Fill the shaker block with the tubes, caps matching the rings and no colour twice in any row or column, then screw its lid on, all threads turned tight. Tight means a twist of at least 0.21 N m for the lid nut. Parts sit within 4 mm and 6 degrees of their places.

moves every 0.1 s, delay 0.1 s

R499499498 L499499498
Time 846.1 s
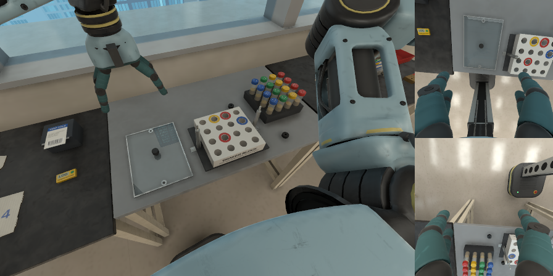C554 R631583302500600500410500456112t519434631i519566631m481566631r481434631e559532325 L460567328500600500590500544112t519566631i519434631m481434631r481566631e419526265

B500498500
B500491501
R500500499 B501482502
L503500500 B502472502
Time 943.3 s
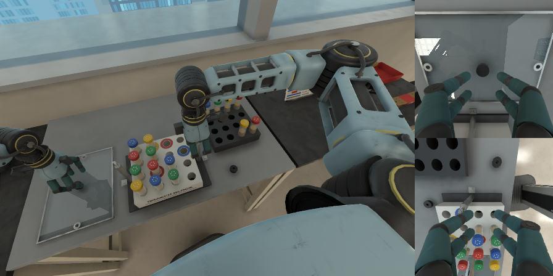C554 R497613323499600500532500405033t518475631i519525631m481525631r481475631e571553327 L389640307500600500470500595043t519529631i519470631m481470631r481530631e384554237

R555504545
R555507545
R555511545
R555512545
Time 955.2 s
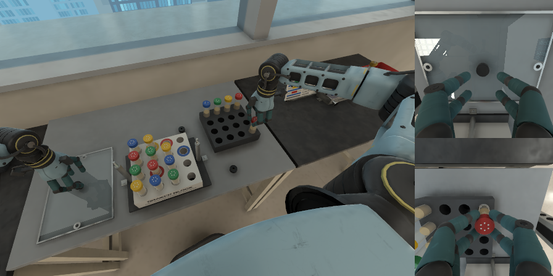C554 R552628362500600500532500405012t519487631i519515631m481517631r481486631e604558307 L389640307500600500470500595043t519529631i519470631m481470631r481530631e384554237

R500498499t500501499i500499499m500500501r500501499
R500489499t500505497i500491496m500493497r500508496
R499476498t500509495i500482492m500484493r500515493
R496461498t500512495i500479491m500480491r500519491
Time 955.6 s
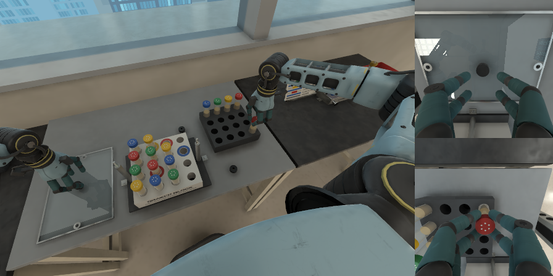C554 R552626362500600500532500405009t519489630i519515631m481516631r481488631e604557307 L389640307500600500470500595043t519529631i519470631m481470631r481530631e384554237

R489454496t500509496i500484493m500485494r500516493
R472462493t500509496i500484493m500484493r500517492
R454476489t499509496i500483492m500484493r500518491
R439489486
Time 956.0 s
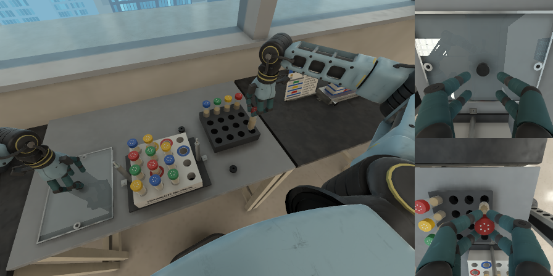C554 R547613361500600501532501405005t519491629i519512630m481514630r481488630e603556308 L389640307500600500470500595043t519529631i519470631m481470631r481530631e384554237

R431495485
R428498483
R428499483e452487530 Le499501501
R428499482e447485528
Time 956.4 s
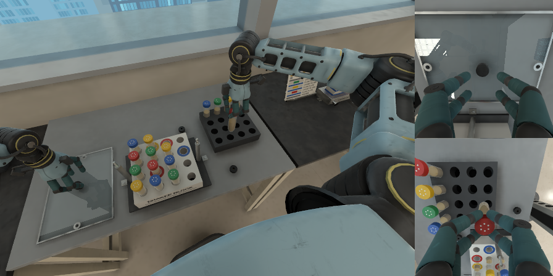C554 R525611357501600500532500405005t519491629i519512630m481514630r481489630e593555317 L389640307500600500470500595043t519529631i519470631m481470631r481530631e384554237

R429498483 Le501499501
R428499483
R428498484
R428499483
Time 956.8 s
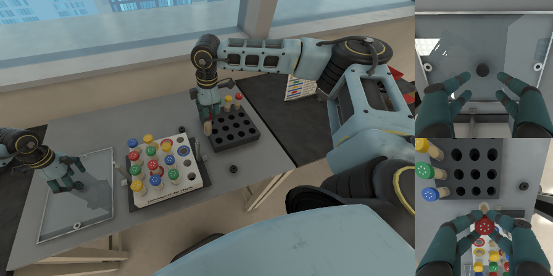C554 R501611352501600500532500405005t519491629i519512630m481514630r481489630e575551326 L389640307500600500470500595043t519529631i519470631m481470631r481530631e384554237

R428499483
R429499483
R433499484
R443499487
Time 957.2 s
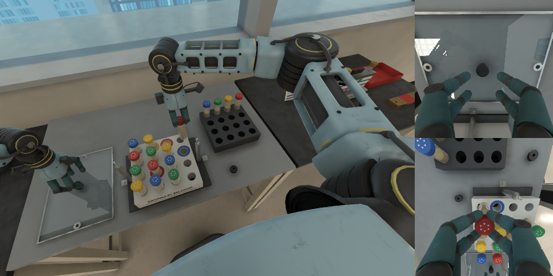C554 R477611347501600500532499405005t519491629i519512630m481514630r481489630e553551330 L390641307500600500470500595043t519529631i519470631m481470631r481530631e384554237

R457499490
R475499494
hold
Rt500507497i500486494m500487494r500515493
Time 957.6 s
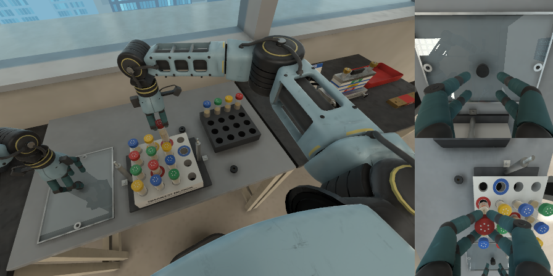C554 R463611344501600500532500405005t519491629i519512630m481514630r481489630e538552328 L390641307500600500470500595043t519529631i519470631m481470631r481530631e385554237

Rt500505498i500489496m500490496r500512495
hold
R501500500
R501505501m500489496
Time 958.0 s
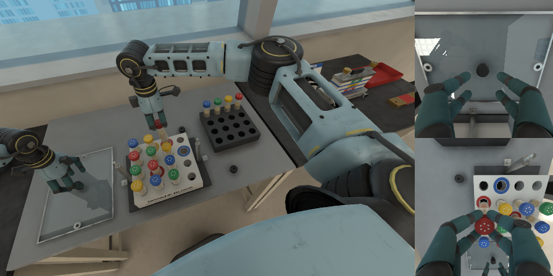C554 R462611344500600500532500405005t519491629i519513630m481514630r481488630e537552328 L390641307500600500470500595043t519529631i519470631m481470631r481530631e384554237

R502514502
R504526503
R504536502
R503538501
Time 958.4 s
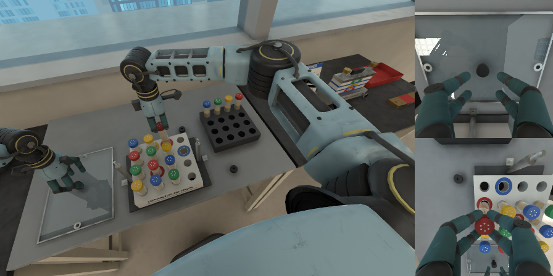C554 R462616345500600500532500405005t519491629i519513630m481514630r481488630e537553328 L390641307500600500470500595043t519529631i519470631m481470631r481530631e384554237

R502533500t499506497i500487494m500488495r500513494
R502523500t499508497i500485493m500486494r500515493
Rt499506498i500488495m500489496r500512495
hold
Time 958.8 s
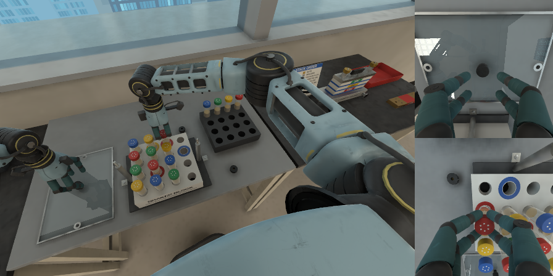C554 R463627346500600500532500405005t519491630i519512630m481514630r481488630e536559328 L390641307500600500470500595043t519529631i519470631m481470631r481530631e384554237

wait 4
R502500500
hold
hold
R502499500t500503499i500494498m500494498r500506498
R502496500t500500499i500500499m500500501r500500501
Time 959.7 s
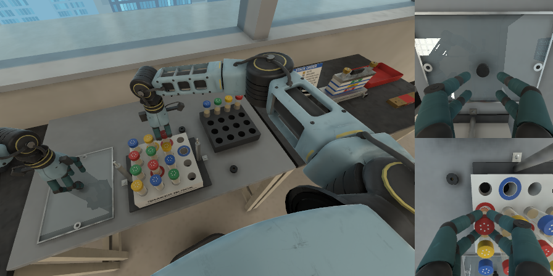C554 R463627346500600500532500405005t519491630i519512630m481514630r481488630e537559328 L390641307500600500470500595043t519529631i519470631m481470631r481530631e384554237

R502487501t500498500i500502500m500502500r500498500
R504478502t500496500i500504500m500504500r500496500
R511472509t500487501i500510500m500511500r500489499
R519474517t499485500i500512500m500513500r500488499
